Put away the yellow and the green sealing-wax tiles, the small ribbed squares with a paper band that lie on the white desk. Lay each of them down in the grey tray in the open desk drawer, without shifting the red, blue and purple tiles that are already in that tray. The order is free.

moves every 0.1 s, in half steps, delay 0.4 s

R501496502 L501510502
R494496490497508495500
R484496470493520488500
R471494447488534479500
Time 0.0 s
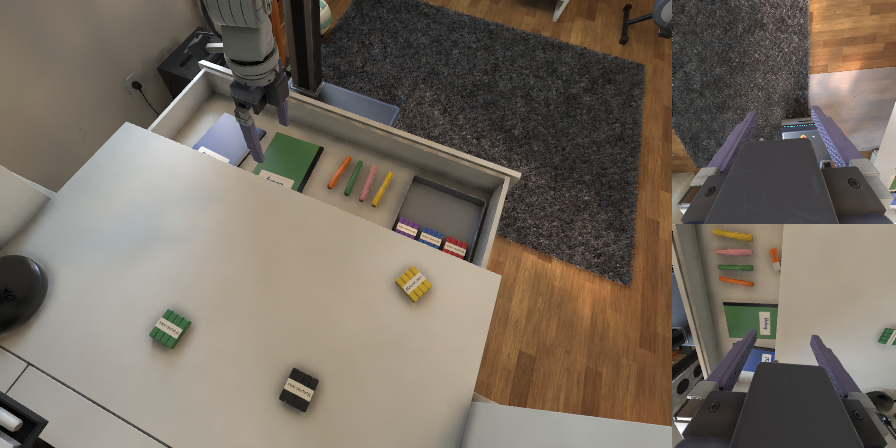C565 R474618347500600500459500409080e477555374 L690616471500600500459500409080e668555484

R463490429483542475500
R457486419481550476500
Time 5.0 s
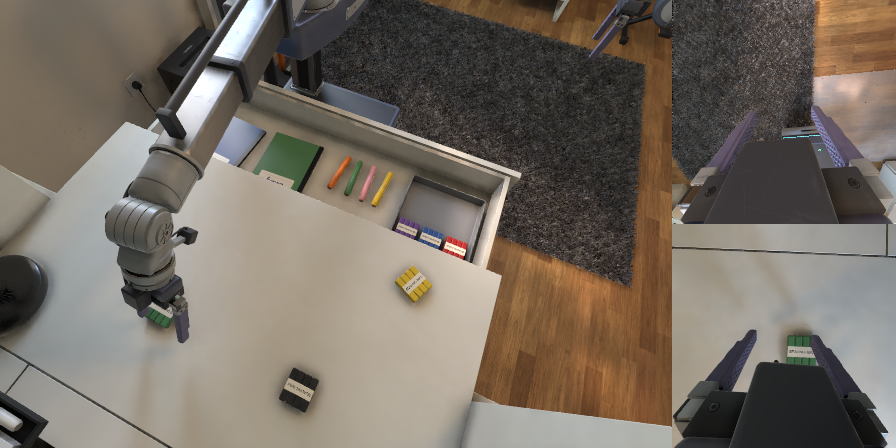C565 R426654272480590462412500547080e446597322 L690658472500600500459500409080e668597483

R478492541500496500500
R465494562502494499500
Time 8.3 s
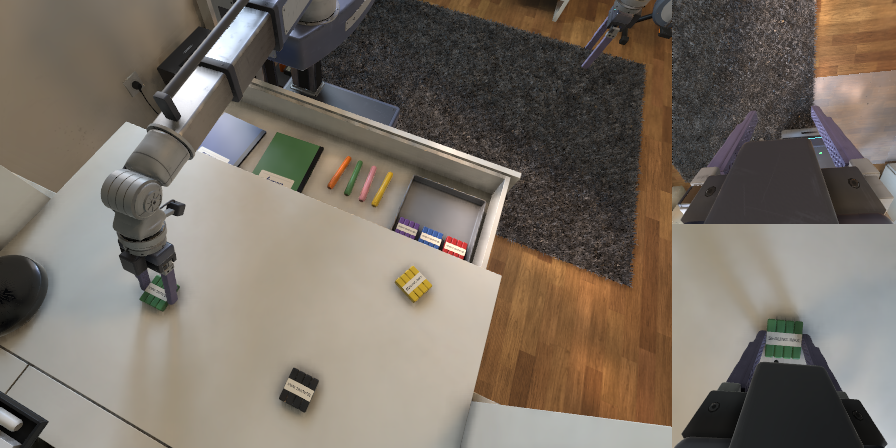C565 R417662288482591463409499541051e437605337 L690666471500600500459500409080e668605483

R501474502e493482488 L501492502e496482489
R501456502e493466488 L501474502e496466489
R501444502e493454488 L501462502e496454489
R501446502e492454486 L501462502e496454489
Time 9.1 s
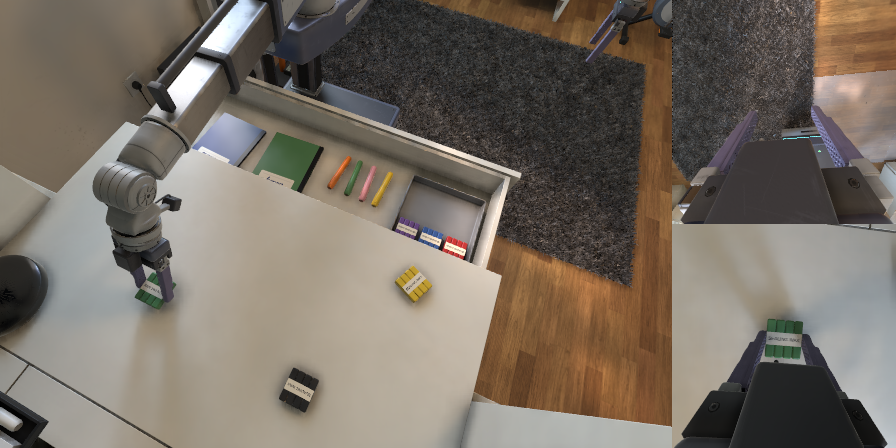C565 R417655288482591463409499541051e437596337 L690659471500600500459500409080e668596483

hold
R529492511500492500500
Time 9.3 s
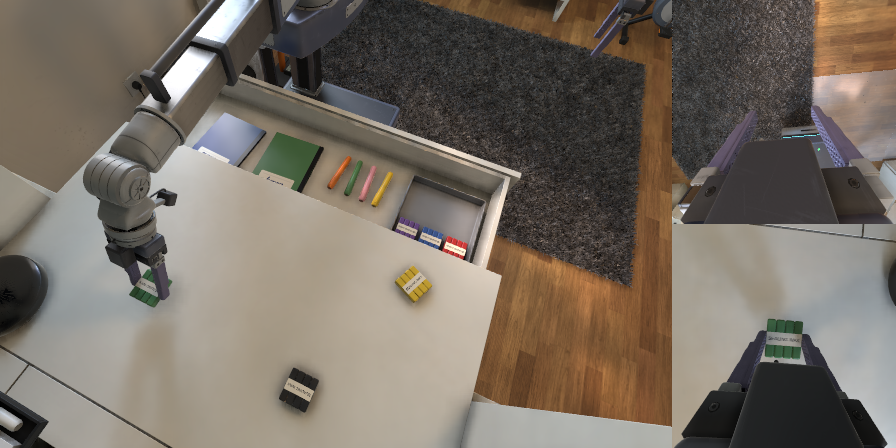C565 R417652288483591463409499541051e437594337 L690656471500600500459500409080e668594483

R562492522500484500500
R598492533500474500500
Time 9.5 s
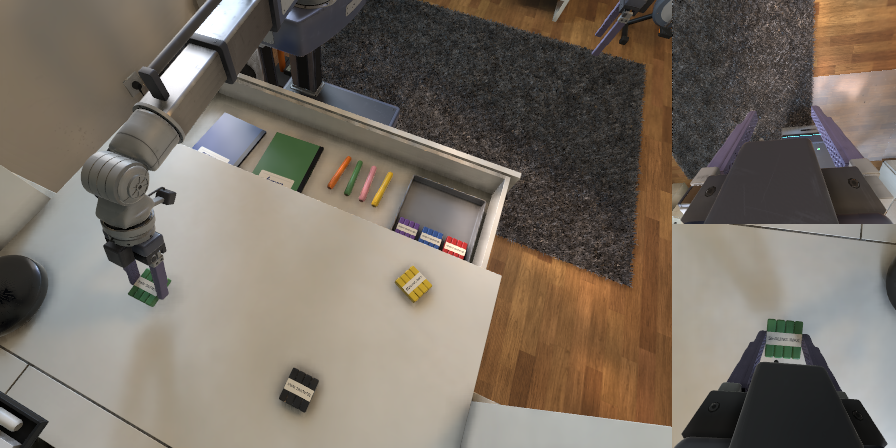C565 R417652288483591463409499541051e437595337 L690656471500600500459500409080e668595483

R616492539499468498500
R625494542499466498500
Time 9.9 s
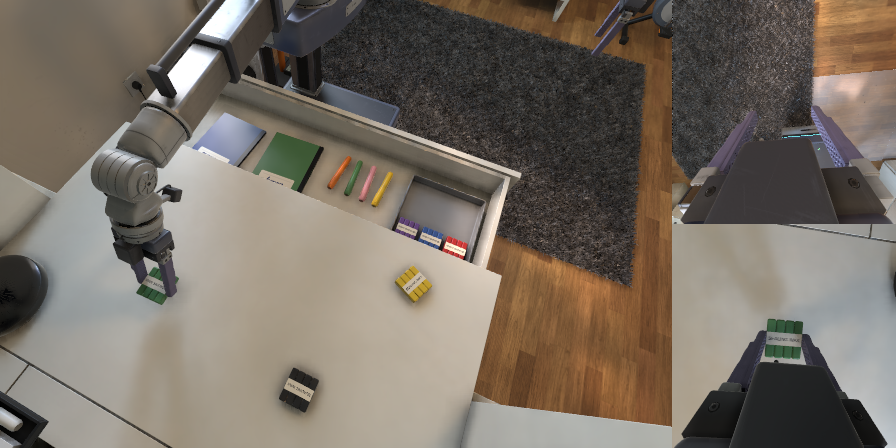C565 R425652291485591462406499535051e445595342 L690656472500600500459500409080e668595483

R628494543500466500500
R629494545500466500500
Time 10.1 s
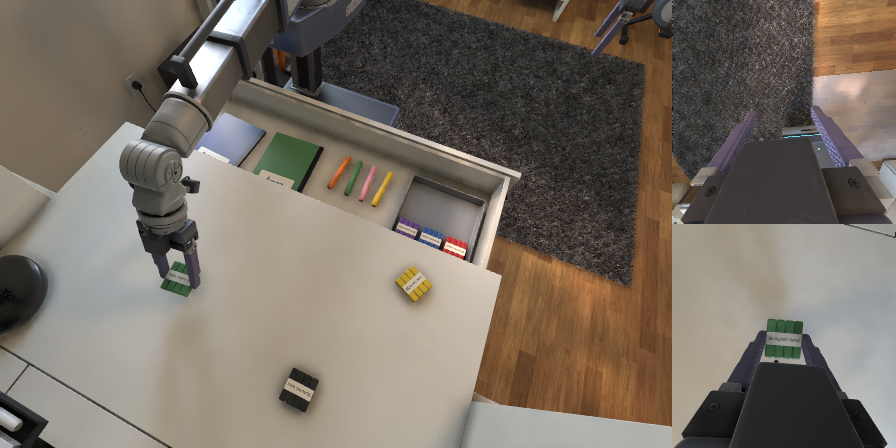C565 R437652295490591460403500524051e453595347 L690656471500600500459500409080e668595483

R629494545499466498500
R629494545501464497500
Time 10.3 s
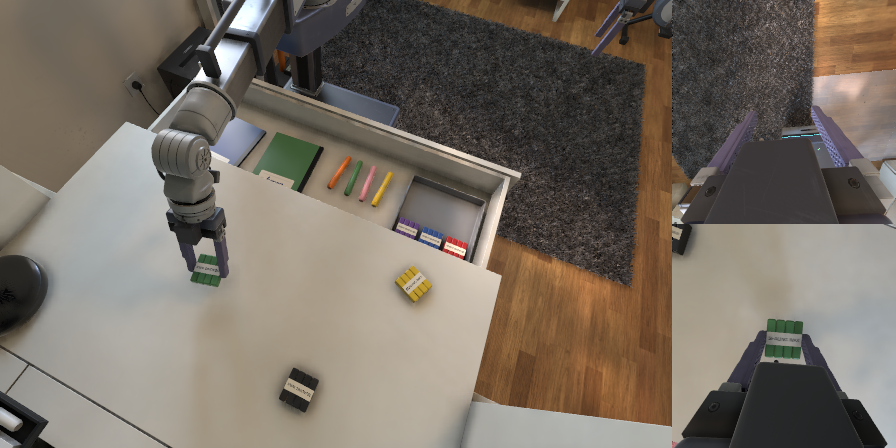C565 R449652299495591459401500512051e461595352 L690656471500600500459500409080e668595483

R626496544502464499500
R627496546500464500500
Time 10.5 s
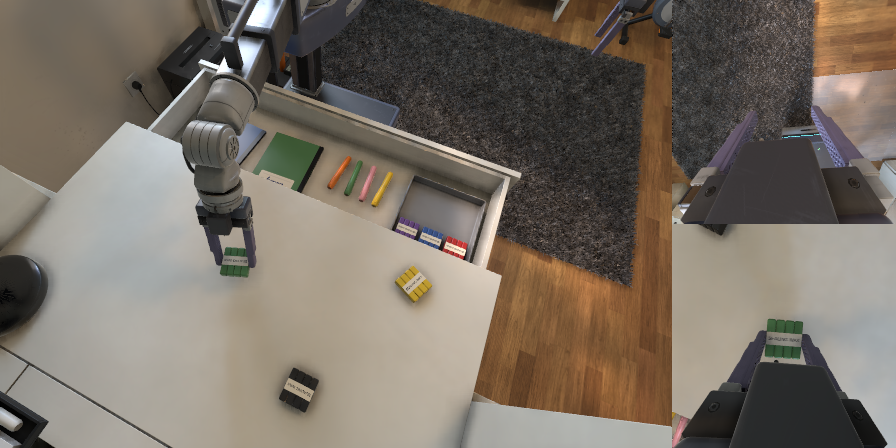C565 R462652303499591459400499500051e469595357 L690656471500600500459500409080e668595483

R627496546500466500500
R627494546499466498500
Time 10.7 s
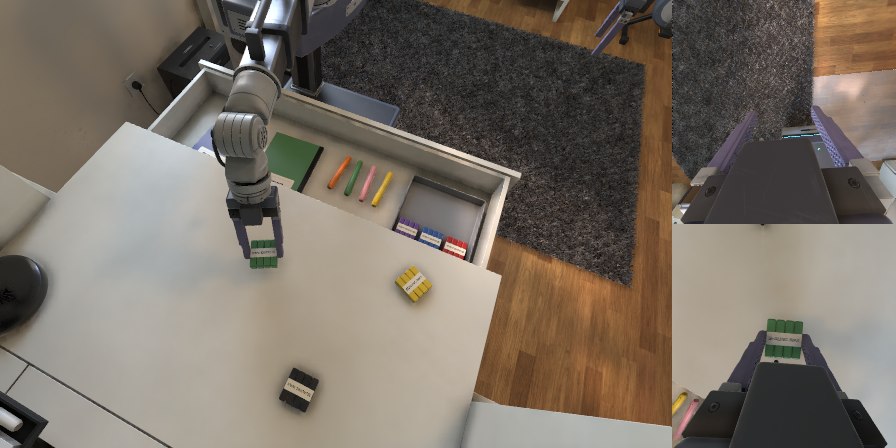C565 R475652307505591459401500488051e477595361 L690656471500600500459500409080e668595483

R626496544501466497500
R627496546501464497500
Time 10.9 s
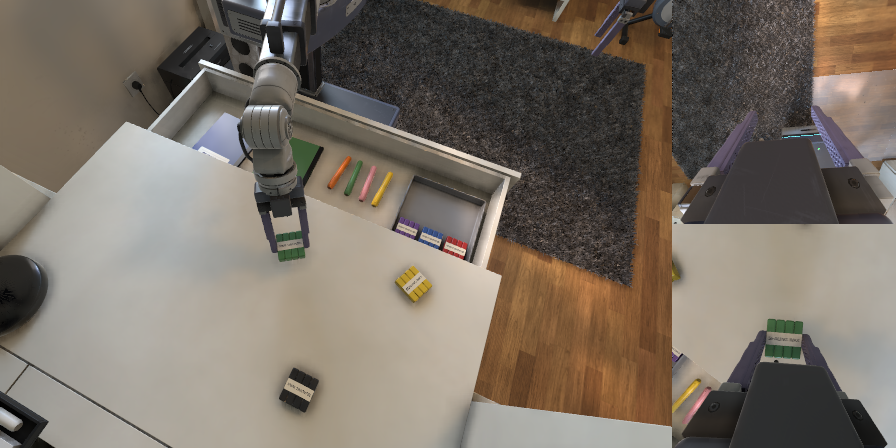C565 R487652312510591460403500476051e485595364 L690656471500600500459500409080e668595483

R627496546500464500500
R628496548500464500500
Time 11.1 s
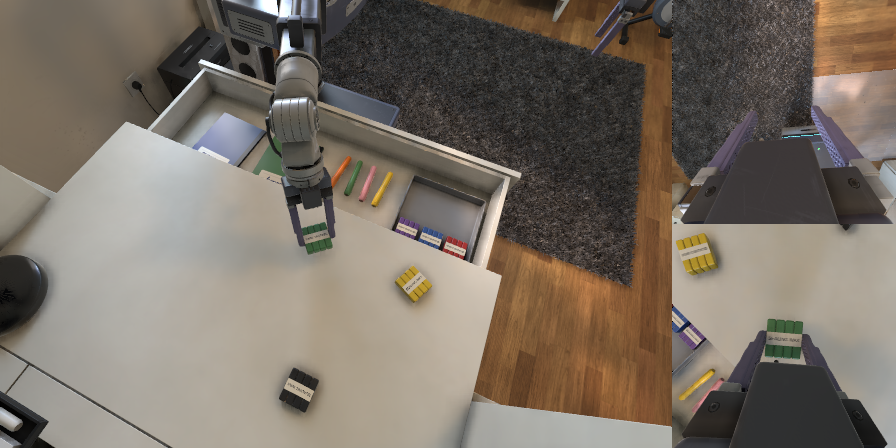C565 R500652316514591462406499465051e493595368 L690656471500600500459500409080e668595483

R625496547500466500500
R625496547501466497500
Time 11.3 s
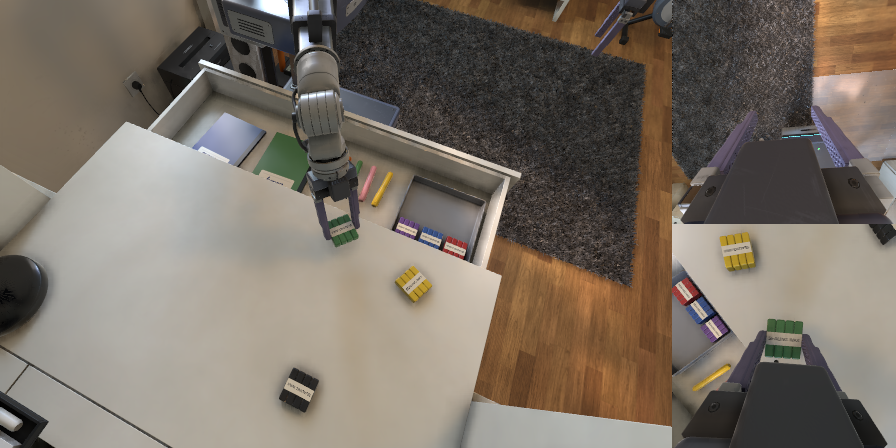C565 R512652321519591464411500454051e500595371 L690656471500600500459500409080e668595483

R625496547501466497500
R627498546502464499500
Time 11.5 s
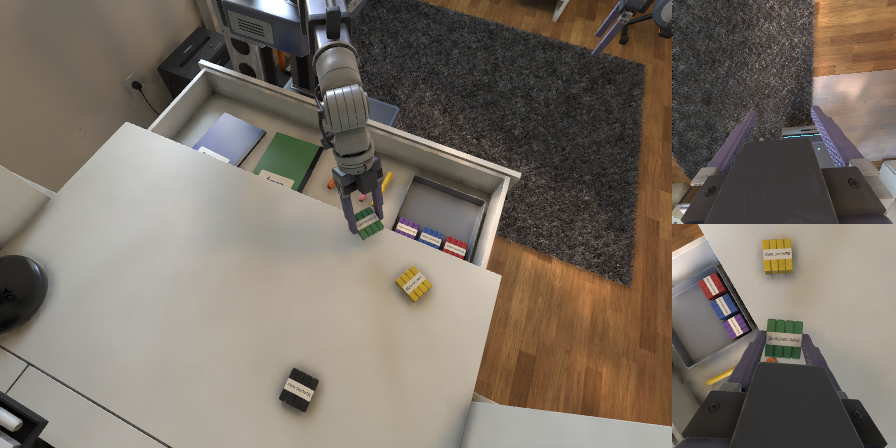C565 R525652325523591466418500443051e508595373 L690656471500600500459500409080e668595483

R625498547500464500500
R624498545500466500500
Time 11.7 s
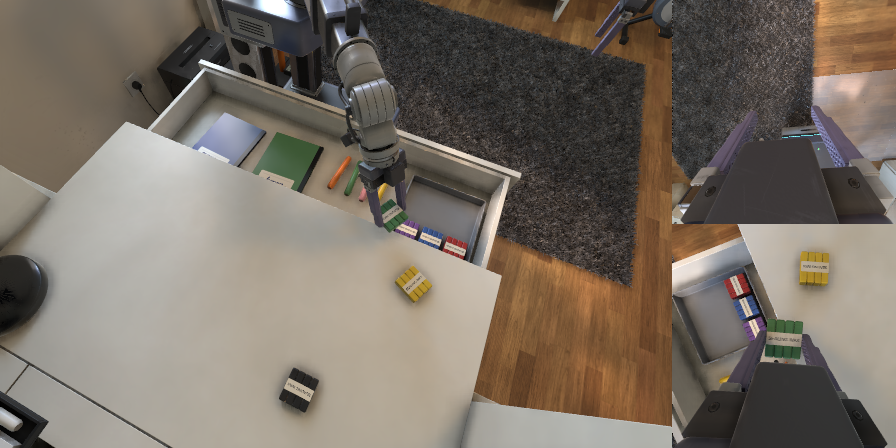C565 R538652330527591469425500434051e516595375 L690656471500600500459500409080e668595483

R620496546499468498500
R601498538499472498500
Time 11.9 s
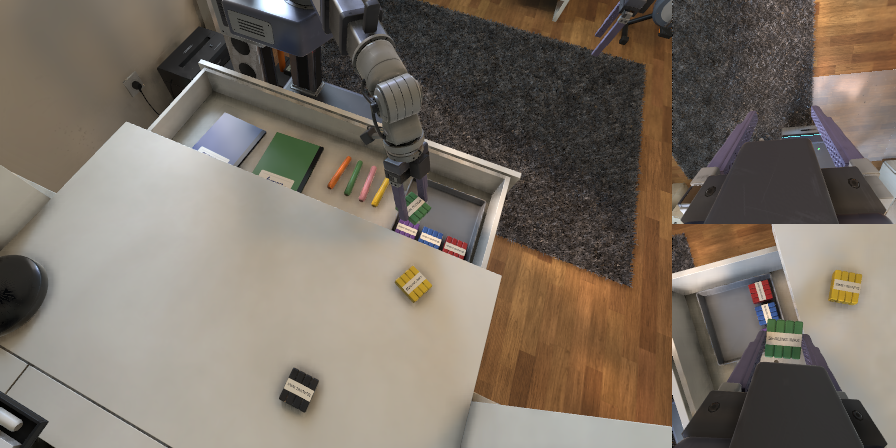C565 R550652334531591473433500425051e525595377 L690656471500600500459500409080e668595483

R573498529502478499500
R541498518502488499500
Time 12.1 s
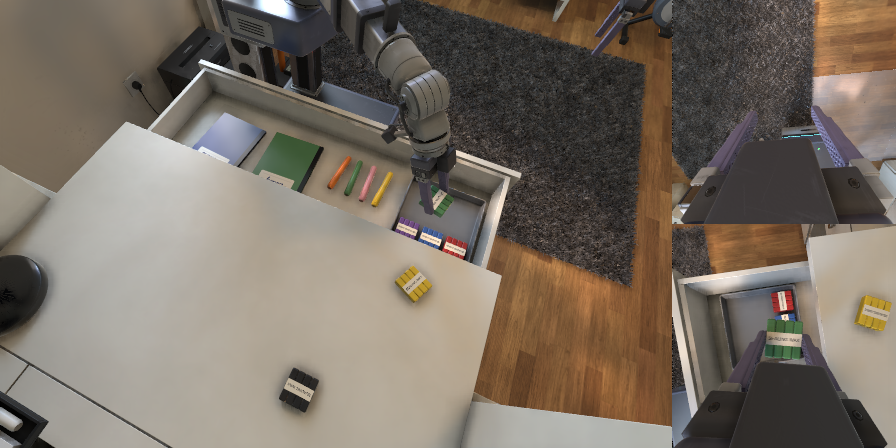C565 R563652339533591477443500418051e534595378 L690656471500600500459500409080e668595483

hold
hold
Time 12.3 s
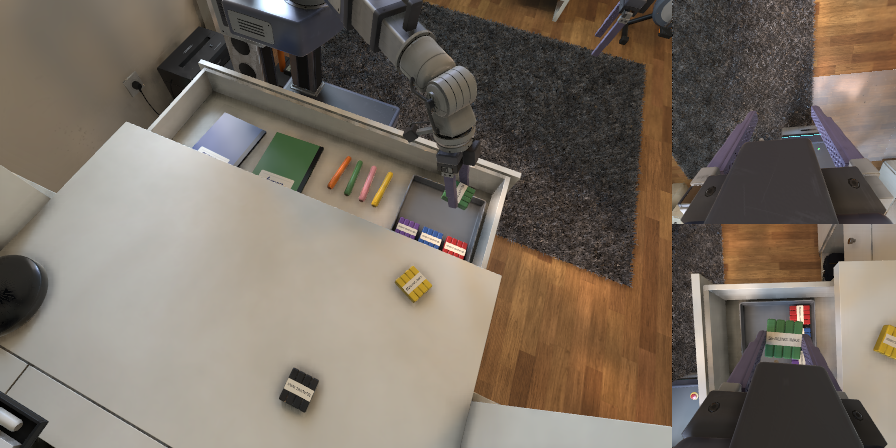C565 R575652343536591480452500412051e542595379 L690656471500600500459500409080e668595483

hold
hold
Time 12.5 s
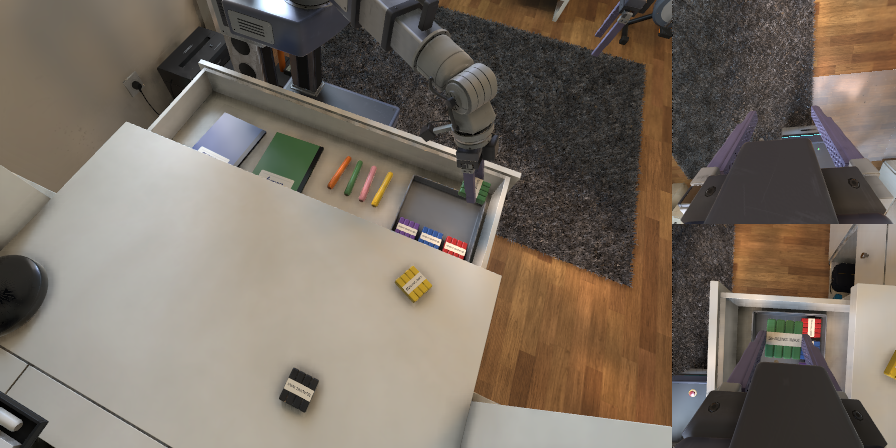C565 R581652346537591483459500409051e545595379 L690656471500600500459500409080e668595483

hold
hold
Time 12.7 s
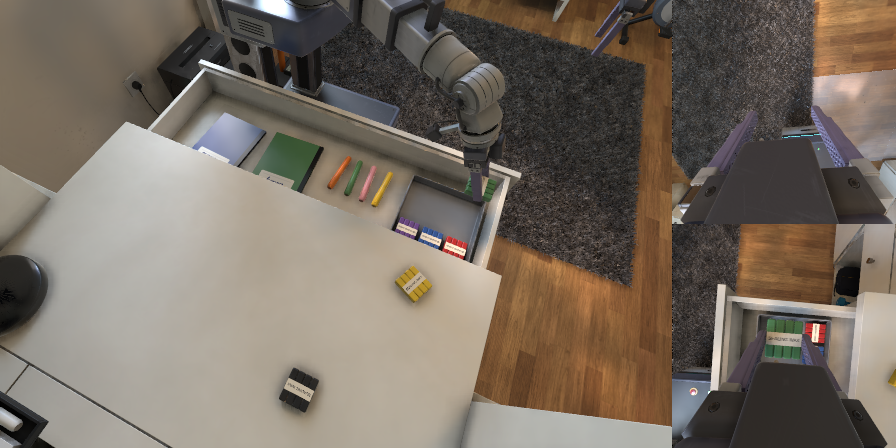C565 R582652346538591484459501409051e545595379 L690656471500600500459500409080e668595483

hold
R500498504
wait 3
R500500500
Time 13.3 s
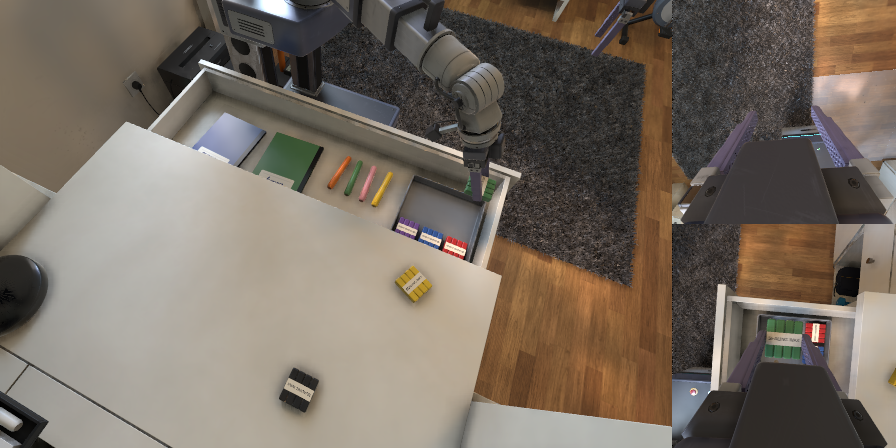C565 R582652346538591484459501409051e545595379 L690656472500600500459500409080e668595483

R500506500e497508488 L499516503e494508490
R501518502e496520489 L499528503e494520490
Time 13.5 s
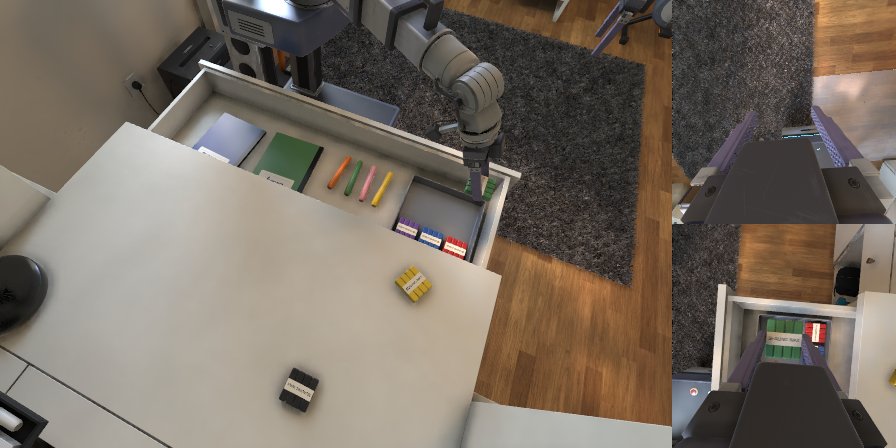C565 R582652346538591483459500409051e545595379 L690656471500600500459500409080e668595483

R501532502e496534489 L501544502e496534489
R501546502e497544488 L501556502e496544489
R501558502e501548486 L500568500e496548489
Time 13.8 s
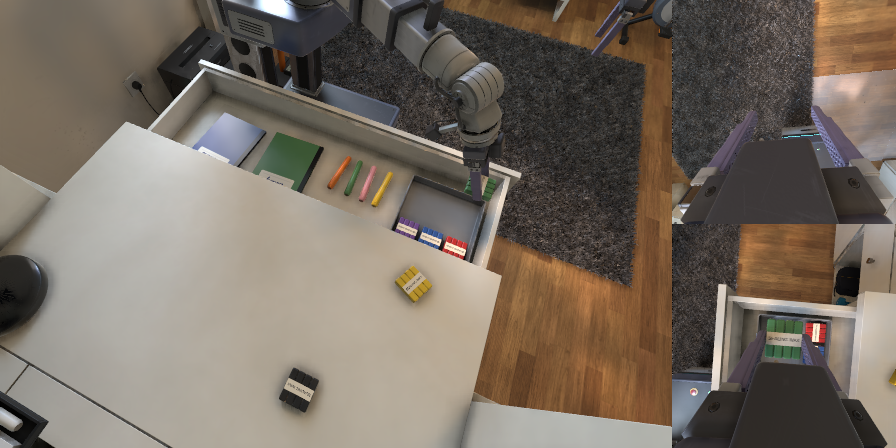C565 R582652346538591484459501409051e545595379 L690656471500600500459500409080e668595483

R499560503e504548486 L498570501e494548490
R501558502e502548487 L500572500e496548489
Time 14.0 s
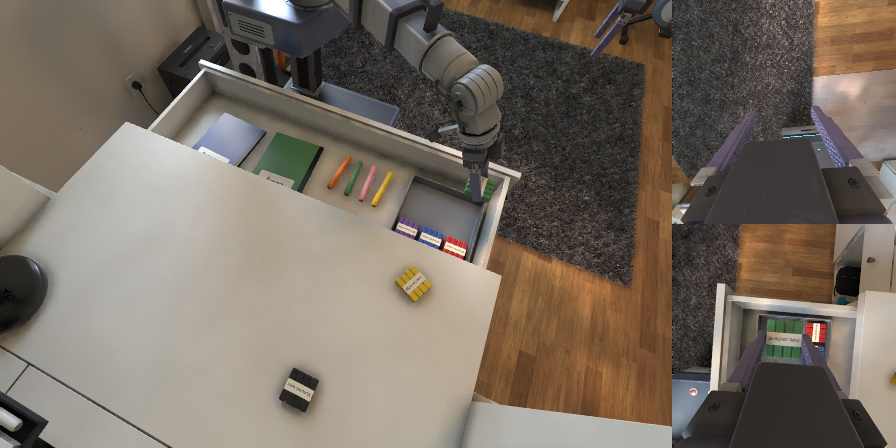C565 R582654346538591484459501409051e545598379 L690658472500600500459500409080e668598483

R501556502e497548488 L501570502e496548489
R501556502e497548488 L501570502e496548489
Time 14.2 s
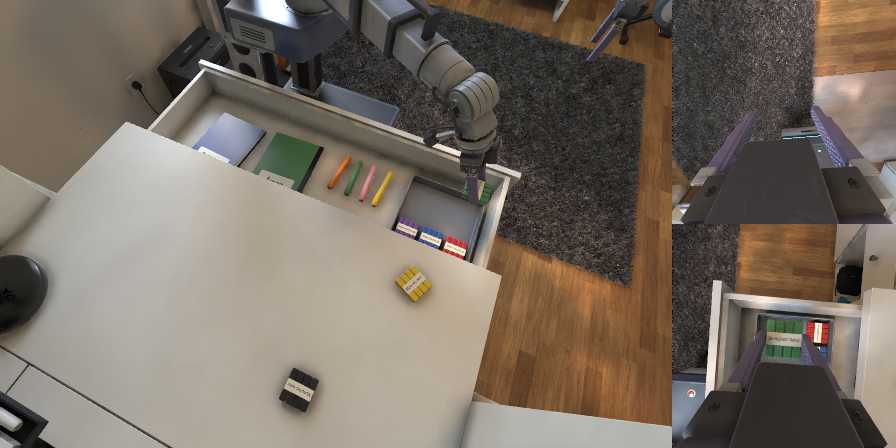C565 R582659346537591484459501409051e546603379 L690663472500600500459500409080e668603483

R499556503e497548488 L499570503e495548491
R498556501e497548488 L499570503e494548490
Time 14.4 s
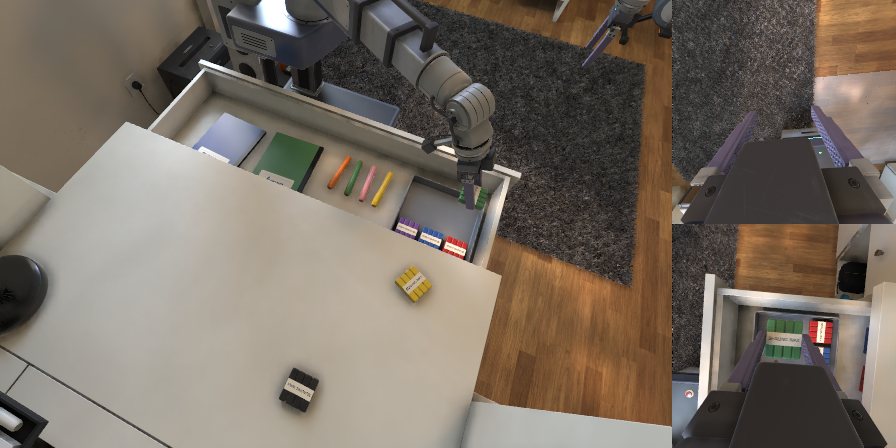C565 R582664346536592484459500409051e546608379 L690668471500600500459500409080e668608483

R500556500e496548489 L501570502e497548490
R501556502e498548489 L501570502e497548490
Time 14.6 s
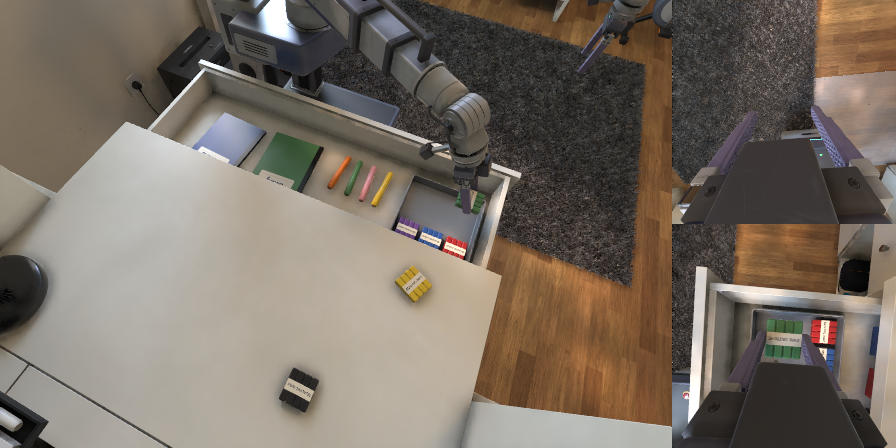C565 R582669346536592484459500409051e546613379 L690673471500600500459500409080e668613483

R501556502e498548489 L501570502e496548489
R499550503e495548491 L498564501e494548490
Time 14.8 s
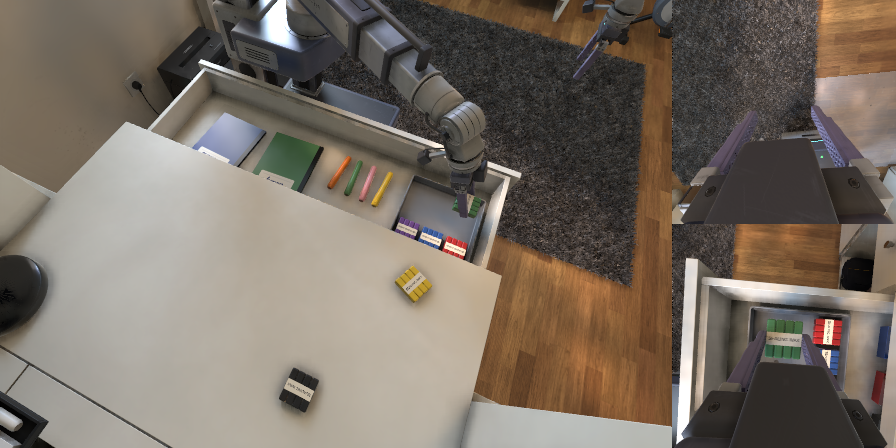C565 R582674346536592484459500409051e546618379 L690678471500600500459500409080e668618483

R500540500e490544494 L500554500e496544489
R501524502e491528493 L500536500e497528490
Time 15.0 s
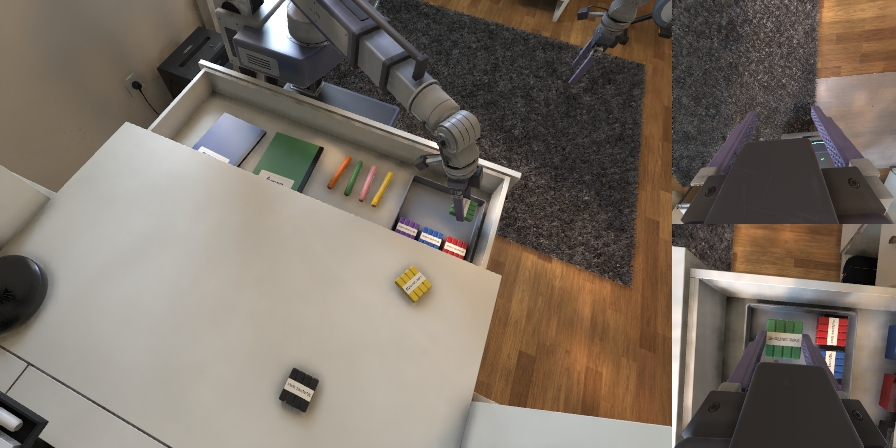C565 R582679346536592484459500409051e546623379 L690683472500600500459500409080e668623483

R501506502 L501518502
hold
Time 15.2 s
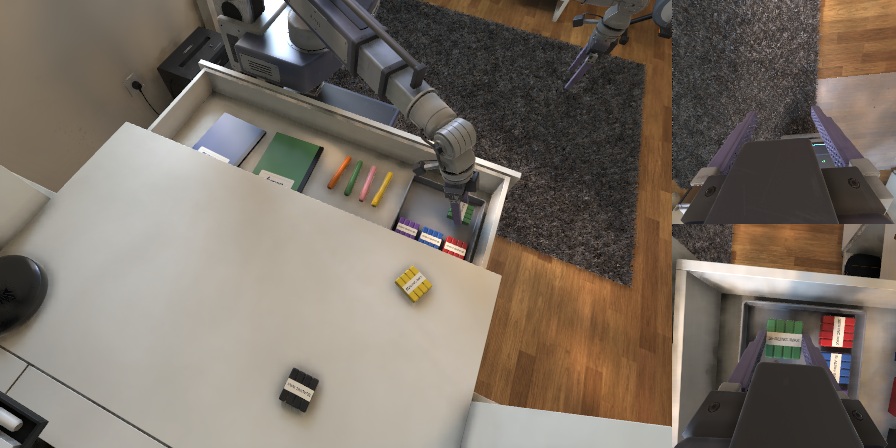C565 R582684346536592484459500409051e546628379 L690688472500600500459500409080e668628483

hold
R499498503500500500515
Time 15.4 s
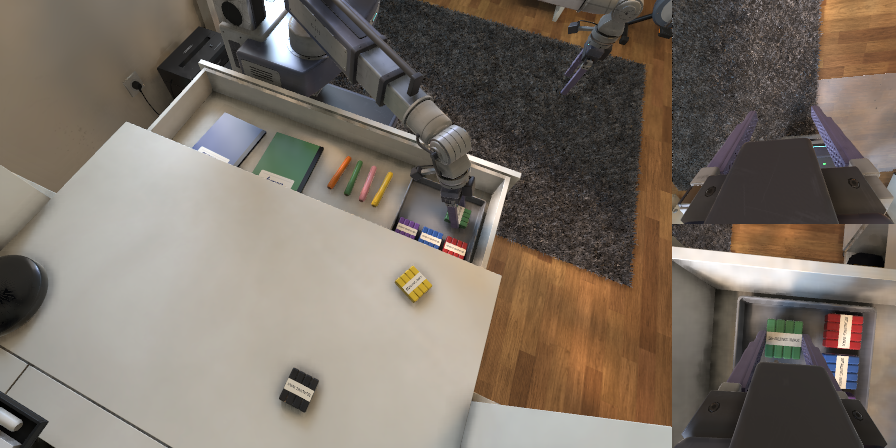C565 R582688346538591483459500409051e545631379 L690692471500600500459500409080e668631483

hold
hold
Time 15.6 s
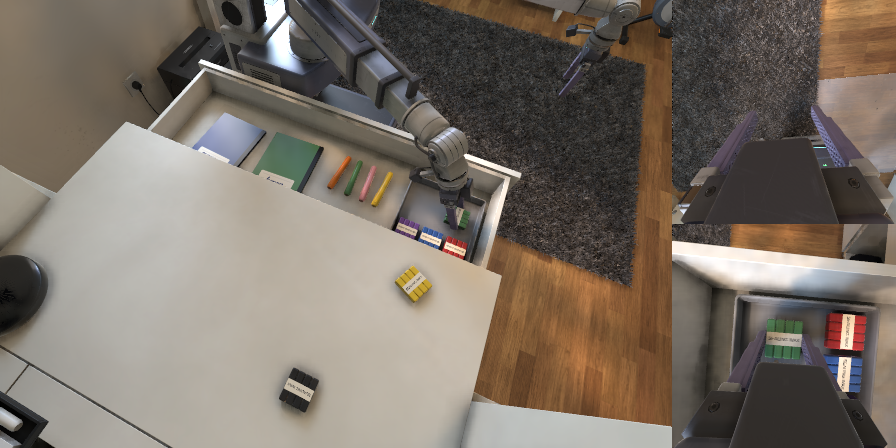C565 R582688346538591483459500409051e545631379 L690693471500600500459500409080e668631483

hold
hold
